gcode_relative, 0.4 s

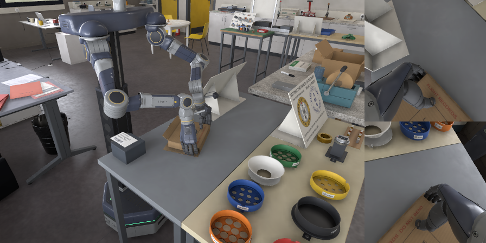R 527 -68 38, -6 45 -89, 48 -77 -43, 63, tips 15 6 124, 22 83 126, 4 86 125, -12 86 122, -28 88 110. L 478 112 38, 18 -43 -89, -2 -90 43, 62, tips 16 -7 124, 22 -83 125, 4 -86 125, -13 -86 122, -27 -86 110. Base. Camera 1012 -898 730, -48 72 -50, 83 56 1

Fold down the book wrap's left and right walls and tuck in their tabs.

T1 G91 G1 X0.1 Y-0.8 Z-0.5 A-1.2 B-0.6 C-0.1 S49.8
T1 M100 (thumb) -0.6 1.0 0.5
T1 M100 (index) -0.7 2.7 0.0
T2 G91 G1 X0.0 Y0.8 Z-0.7 A1.5 B0.0 C0.2 S46.5
T2 M100 (index) -0.4 -1.4 -0.1
